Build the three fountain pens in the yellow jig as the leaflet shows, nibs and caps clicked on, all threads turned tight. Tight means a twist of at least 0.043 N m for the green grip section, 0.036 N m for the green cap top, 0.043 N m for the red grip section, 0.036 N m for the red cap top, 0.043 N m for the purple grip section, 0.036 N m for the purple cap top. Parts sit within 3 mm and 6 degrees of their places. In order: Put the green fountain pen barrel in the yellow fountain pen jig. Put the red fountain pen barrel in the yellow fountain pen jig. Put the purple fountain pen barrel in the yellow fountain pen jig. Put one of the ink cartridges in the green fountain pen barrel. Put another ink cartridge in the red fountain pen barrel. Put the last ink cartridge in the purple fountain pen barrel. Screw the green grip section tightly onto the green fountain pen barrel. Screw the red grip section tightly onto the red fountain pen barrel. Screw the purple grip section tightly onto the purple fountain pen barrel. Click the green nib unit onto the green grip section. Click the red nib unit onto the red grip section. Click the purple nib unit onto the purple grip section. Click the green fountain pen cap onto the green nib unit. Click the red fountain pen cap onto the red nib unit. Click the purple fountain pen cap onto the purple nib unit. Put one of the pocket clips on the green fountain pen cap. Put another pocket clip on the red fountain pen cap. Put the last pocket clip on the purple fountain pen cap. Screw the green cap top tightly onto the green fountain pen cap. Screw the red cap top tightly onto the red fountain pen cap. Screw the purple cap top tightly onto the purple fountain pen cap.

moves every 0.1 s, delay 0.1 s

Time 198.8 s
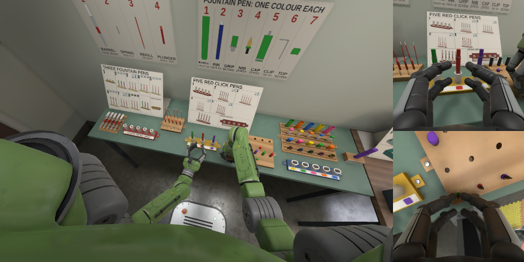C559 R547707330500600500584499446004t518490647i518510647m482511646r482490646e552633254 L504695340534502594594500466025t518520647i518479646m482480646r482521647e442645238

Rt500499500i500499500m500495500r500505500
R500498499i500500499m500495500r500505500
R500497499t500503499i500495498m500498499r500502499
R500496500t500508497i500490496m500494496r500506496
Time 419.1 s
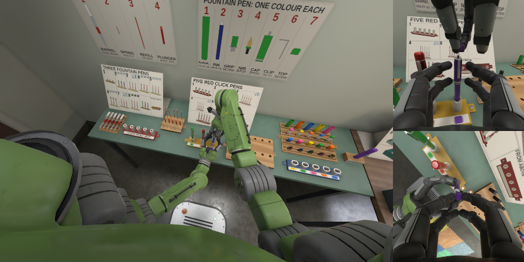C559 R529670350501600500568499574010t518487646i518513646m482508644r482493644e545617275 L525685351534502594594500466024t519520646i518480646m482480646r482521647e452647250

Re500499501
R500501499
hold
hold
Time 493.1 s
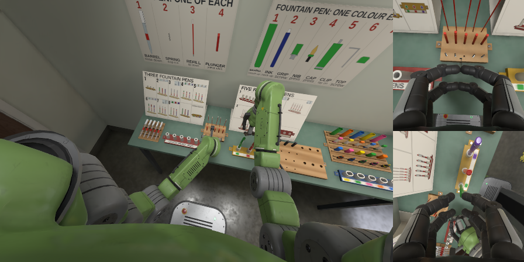C559 R566659348500600500507500400011t518486647i518514646m482513646r482486646e557620275 L521697352510577563599501483000t518510630i518495630m482494631r482506631e459645256

L499501496526499494500
L501503498524501494500
L501505498523502495500
L502505499523502496500
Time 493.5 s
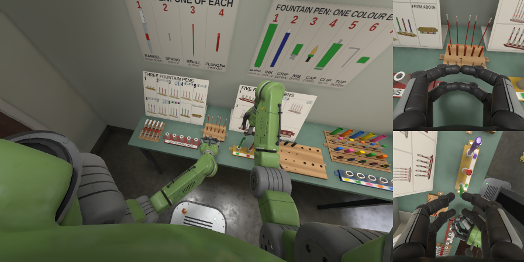C559 R566659348500600500507500400011t518486647i518514646m482513646r482486646e558620275 L520697352514549586599500484000t518510630i518495629m482494631r482506631e453646251

R498499499500499500500 L502505499521502496500
R493500499500495500500 L502505500518502496500
R486500499500489500500 L502504500515502497500
R476501499500482500500e492495498 L502503500512502497500
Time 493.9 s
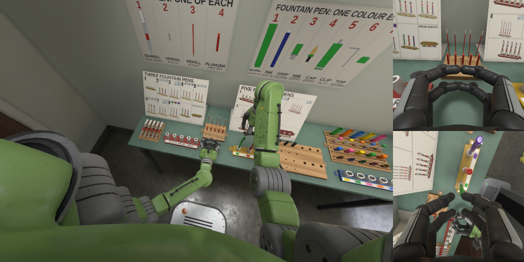C559 R564660348500600500510500400011t518486647i518514646m482513646r482486646e557620275 L521698352518525595598500481000t518510630i518495629m482494631r482506631e454647252

R469501499500476500500 L501502500510502498500
R463502498500471501500 L500501501508501498500
R460502499500468501500 L501501500507501498500
R461506499500467500500 L501501500506501499500
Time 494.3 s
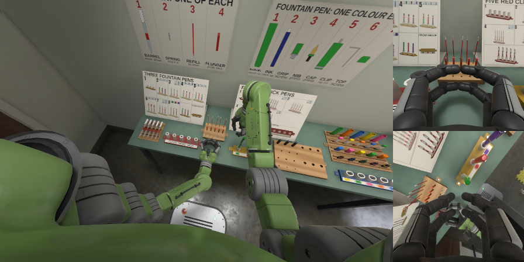C559 R552660348500600500542500409011t518486647i518514646m482513646r482486646e553618273 L522698353521510597598500479000t518510630i518495629m482494631r482506631e458647255

R462507499500467500500 L501501500505501499500
R463510499500467500500 L500501500504501499500
R464513499500468501500 L500501499503501499500
R467515498501469501500 L500500499502500499500
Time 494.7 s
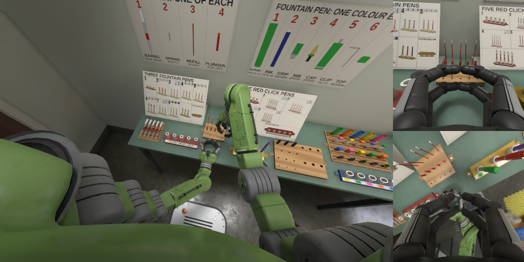C559 R534664347501600499584499446011t518486647i518514646m482513646r482486646e546618274 L523699353523502597597500477000t518510630i518495629m482494631r482506631e462647258

R472516498501472501500
R480518499501480501500
R488519499500489501500
R494519499500496500500
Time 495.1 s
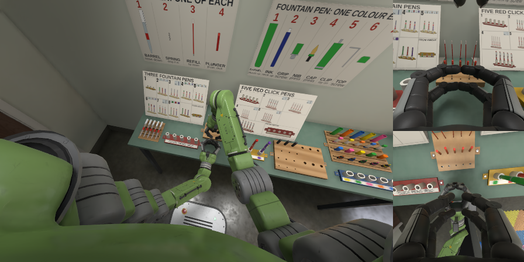C559 R524671347500600500597500477011t518486647i518514646m482513646r482486646e543620273 L523699353523500597597500477000t518510630i518495629m482494631r482506631e463647258

R497519499501499500500
R499518499
R500514499
R500507499
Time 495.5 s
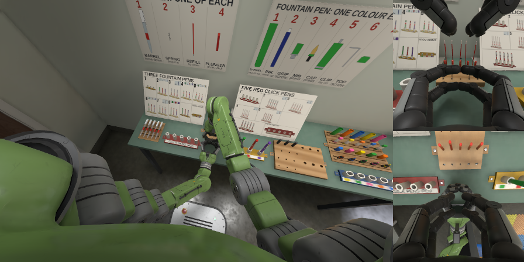C559 R522679347500600500598500481011t518486647i518514646m482513646r482486646e542623273 L523699353523500597597500477000t518510630i518495629m482494631r482506631e463647258

hold
hold
R501505500
R502511501
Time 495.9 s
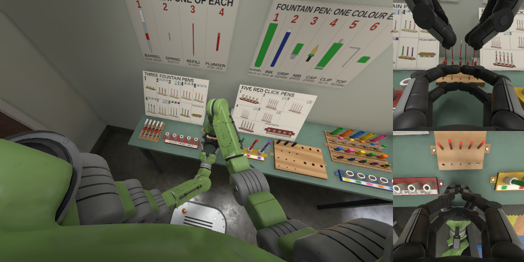C559 R522681347500600500598500480011t518486647i518514646m482513646r482486646e542624273 L523699353523500597597500477000t518510630i518495629m482494631r482506631e463647258

R502513501
R501512501
R501509500
R500505500
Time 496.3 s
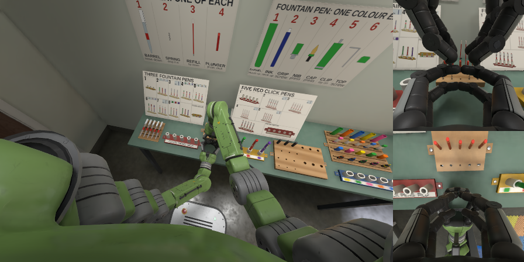C559 R522686348500600500598500480011t518486647i518514646m482513646r482486646e543625273 L523699353523500597597500477000t518510630i518495629m482494631r482506631e463647258

R500504499 Lt500496498i500504499
R500504499
R500504499
R500503499
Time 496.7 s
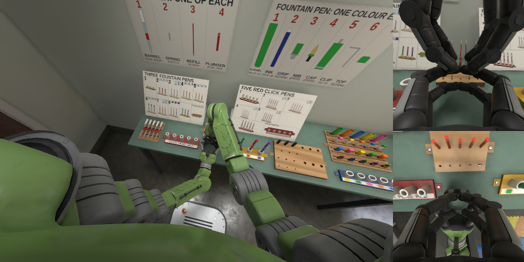C559 R523689348500600500598500480011t518486647i518514646m482513646r482486646e543626273 L523699353523500597597500477000t518510630i518495630m482494631r482506631e463647258

hold
hold
Li500505497m500508497r500492497
R500500499
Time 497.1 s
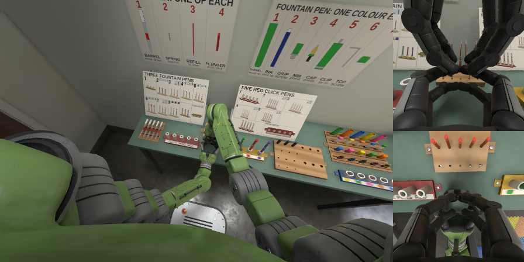C559 R523690348500600500598500480011t518486647i518514646m482513646r482486646e543626273 L523699353523500597597500477000t518510630i518495631m482494631r482506631e463647258

Rt500499499
hold
hold
R500499498
R499499497
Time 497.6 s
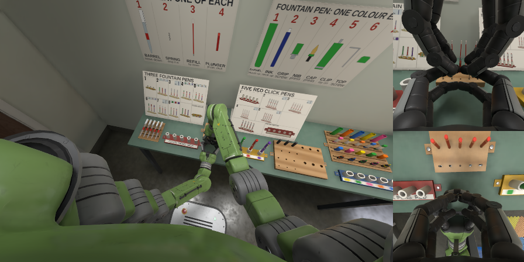C559 R523690348500600500598500480012t518485646i518514646m482513646r482486646e543626273 L523699353523500597597500477000t518510630i518495631m482494632r482506632e463647258

hold
Rt500501501
hold
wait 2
R500500498
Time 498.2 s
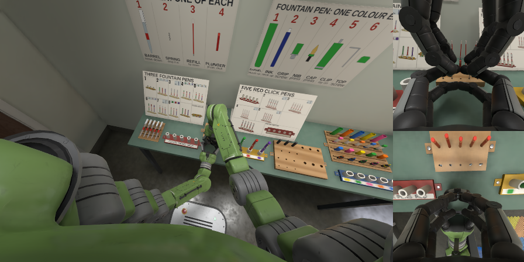C559 R522690348500600500598500480012t519486647i518514646m482513646r482486646e543626273 L523699353523500597597500477000t518510630i518495631m482494632r482506632e463647258

hold
Rt499500500 Lm500508495r500492495
Rt499504500i500498500m500498500r500502500
Rt500506500i500496500m500495500r500504500
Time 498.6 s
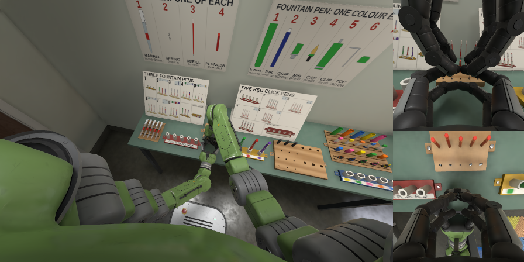C559 R522690348500600500598500480011t519486647i518514646m482513646r482486646e543626273 L523699353523500597597500477000t518510630i518495631m482494632r482506632e463647258

Ri500495500
Rt500507499i500495500m500495500r500504500 Li500505497
Ri500495500m500495500r500504500
Rt499501499i500495500m500495500r500504500
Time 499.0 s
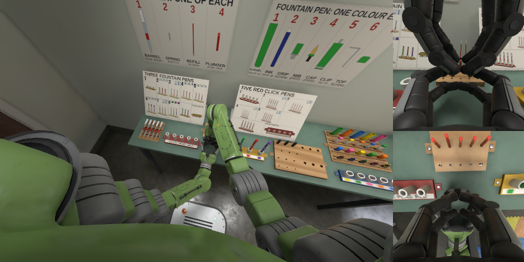C559 R522690348500600500598500480003t519491647i518510647m482509647r482490646e543626273 L523699353523500597597500477000t518510630i518495630m482494632r482506632e463647258

Ri500495500r500504500
Rt500503499i500497498m500497498r500503499
R500500498t500506498i500495497m500493496r500506497
hold
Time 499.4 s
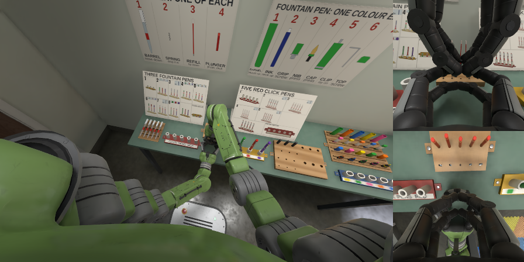C559 R522690348500600500598500480000t519493646i518505647m482506647r482492647e543626273 L523699353523500597597500477000t518510630i518495630m482494632r482506632e463647258

hold
hold
Rt500502499i500496498m500495498r500504498
R500499499t500498500i500500499m500501499r500500499
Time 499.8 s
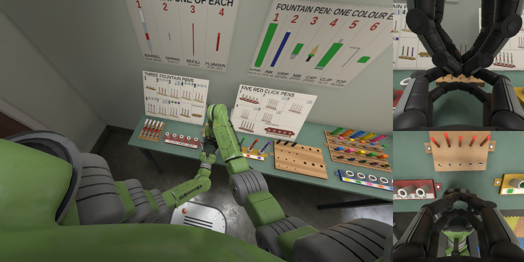C559 R522690348500600500598500480000t519495646i518507646m482505646r482493646e543626273 L523699353523500597597500477000t518510630i518495630m482494632r482506632e463647258

Rt500493500i500505500m500507500r500495500
Rt499492501i500507501m500508501r500494501
Rt499493501m500507501 Lt500498499i500504498m500506497r500494497
Rt499495501i500505501 Li500503498
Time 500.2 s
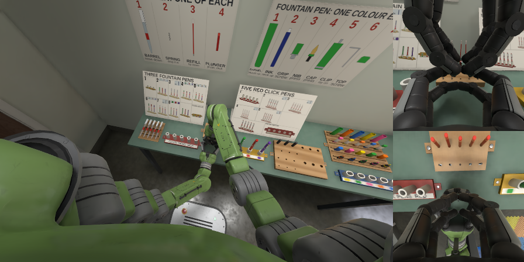C559 R522689348500600500598500480004t519490646i518510646m482510646r482489646e543626273 L523699353523500597597500477000t518510630i518495630m482494632r482506632e463647258

Rt500496501i500504501 Li500504498
Rt500496501i500502500r500499500 Lt500497498i500505497m500507496r500493496
Ri500500499 Lm500508495
Ri500499500 Lt500498499i500503499m500506497r500494497
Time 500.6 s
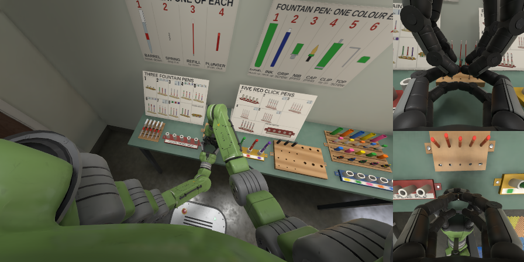C559 R522689348500600500598500480014t518485647i518515647m482514647r482487647e543626273 L523699353523500597597500477000t518510631i518495630m482494632r482506632e463647258

R500498499t500499500i500499500
R500491498
R500483498 Li500503498
R500480499t500502500
